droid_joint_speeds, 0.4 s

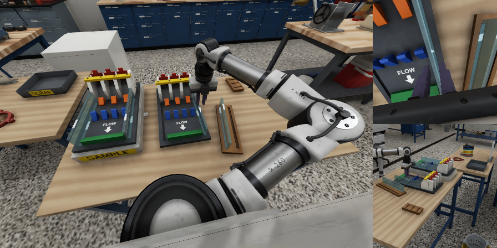R joints 76 104 -80 108 -74 95 35, 672 -161 113, 0 0 -100, -2 -100 0, 18. Torso joints 524. Base. Head -10 52. Camera 245 -14 509, 61 -11 -78, -18 -98 0

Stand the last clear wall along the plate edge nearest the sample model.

[0.45, 0.13, 0.28, -0.02, 0.21, 0.21, -0.02, 0.71, 0.000, 0.000, 0.000, 0.000, 0.00, 0.00]
